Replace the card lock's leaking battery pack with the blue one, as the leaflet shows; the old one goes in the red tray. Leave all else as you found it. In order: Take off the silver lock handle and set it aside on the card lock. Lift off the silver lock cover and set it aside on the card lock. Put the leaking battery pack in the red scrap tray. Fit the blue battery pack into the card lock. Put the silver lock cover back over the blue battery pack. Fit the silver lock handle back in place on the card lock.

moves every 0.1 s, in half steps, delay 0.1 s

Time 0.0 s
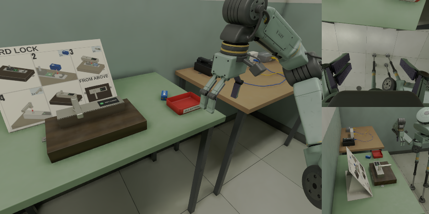C531 R548563364500600500580501560120e622546393

hold
R500496500
R500488500e500488500
R500474500e500474500
R500462500e500462500
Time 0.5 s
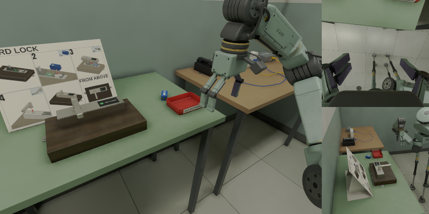C531 R548561364500600500580500560120e622545392

R500456500e499458498
R500452500e498456499
R500452500e498456499
R500456500e500456500
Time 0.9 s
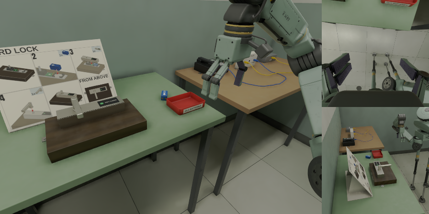C531 R549551364500600500580501560120e622536392

R500458500e500458500
R500460500e500460500
R500462500e500462500
R500460500e500460500
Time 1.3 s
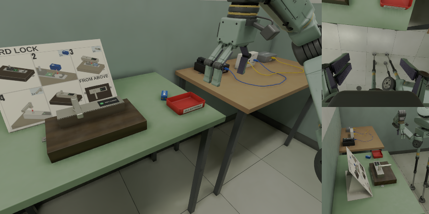C531 R548541364500600500580501560120e622525392

R500460500e500460500
R500460500e500458500
R500460500e500458500
R500458500e500458500
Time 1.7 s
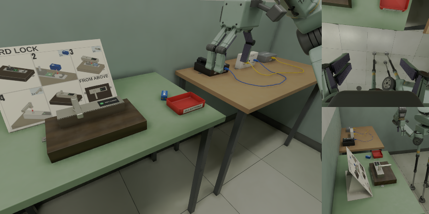C531 R548532364500600500580500560120e622516392

R500458500e500458500
R500460500e500460500
R500466500e501462502
R500474500e504466505
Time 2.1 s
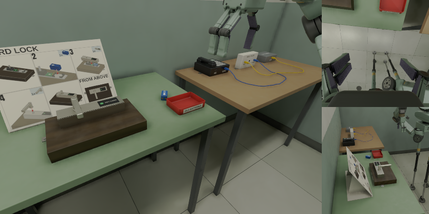C531 R548524364500600500580501560120e622509392

R500484500e503478503
hold
hold
hold
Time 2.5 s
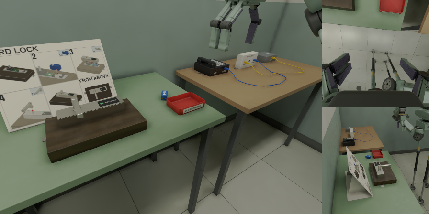C531 R548522364500600500580501560120e622505393

B507504500
B519511500
B533519500
B542525500
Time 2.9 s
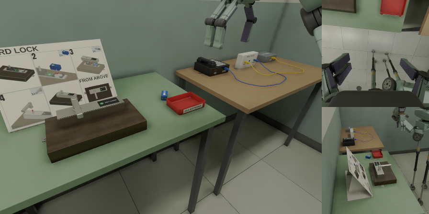C531 R541521367499600500580501560120e615505396

B548529499
B551530499
B549528500
B542524500
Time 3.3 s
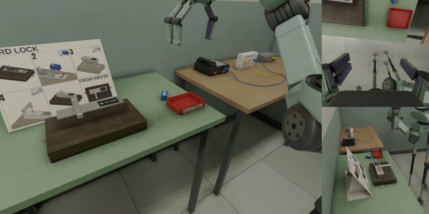C531 R521522375500600500580501560120e598505403

B531519500
B518511500
hold
hold
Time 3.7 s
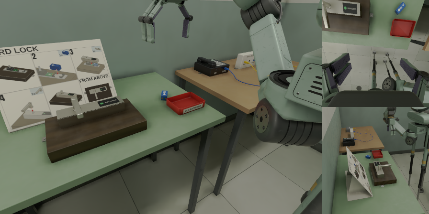C531 R508522381500600500580500560120e582505409

hold
hold
hold
hold
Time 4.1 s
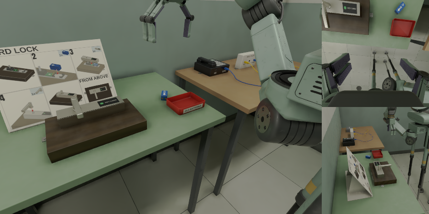C531 R509522380500600500580500560120e582505409

hold
hold
R468510499500500500460
R432522498500502500460e440504502
R407530497501504498460e418508500
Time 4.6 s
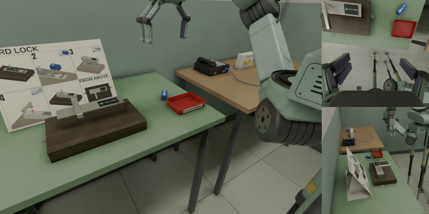C531 R504523380500600500580501560117e580505409

R397534498500504500460e411508496
R393534497501502502460
R393534497501502502460
R394532497501502502460
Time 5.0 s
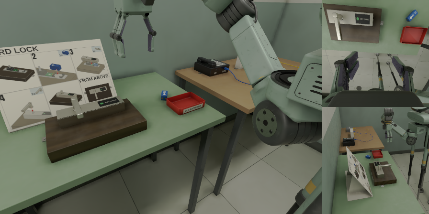C531 R482530380501600500581500558084e562506408

R395532499501504502467
R393534497
R391534498501502502500
R391536498501504502500
